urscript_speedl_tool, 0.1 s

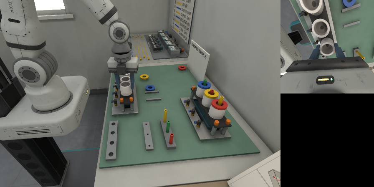R -74 354 538, 0 100 0, 99 0 -12, 47. Base. Camera 1302, -2 59 80, 100 3 0

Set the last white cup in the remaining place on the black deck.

speedl(in_tool([0.001, 0.001, 0.020, 0.00, 0.00, 0.00]), a=5)
rq_move(157)
set_base([0.000, 0.000, 0.00])
